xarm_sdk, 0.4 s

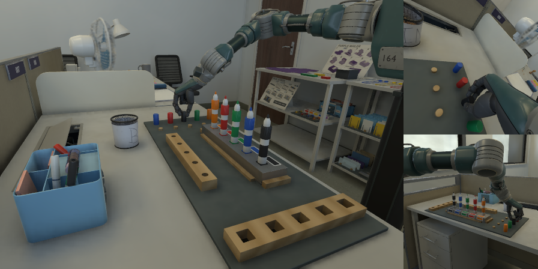R 544 -448 44, 1 0 -100, 71 -70 0, 12, tips 15 35 125, 22 62 124, 3 62 122, -10 40 66, -21 39 59. Base. Camera 840 393 304, -38 -85 -36, -92 40 3
arm.set_servo_cartesian([543.9, -448.5, 43.7, 179.8, -0.5, 45.5])
arm.set_gripper_position(106)
arm.move_thumb(15.4, 35.1, 125.2)
arm.move_index(22.0, 61.8, 124.0)
arm.move_middle(3.2, 62.4, 122.4)
arm.move_ring(-9.8, 39.9, 65.9)
arm.move_little(-21.2, 38.7, 59.4)
base.move(0.0, 0.0, 0.0)

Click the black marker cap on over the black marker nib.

arm.set_servo_cartesian([543.3, -449.1, 76.5, 179.8, -0.4, 45.5])
arm.set_gripper_position(0)
arm.move_thumb(15.2, 50.8, 120.0)
arm.move_index(21.3, 54.6, 121.4)
arm.move_middle(3.9, 55.8, 119.6)
arm.move_ring(-9.9, 40.0, 65.3)
arm.move_little(-21.0, 39.1, 59.3)
base.move(-0.1, -0.2, 0.0)
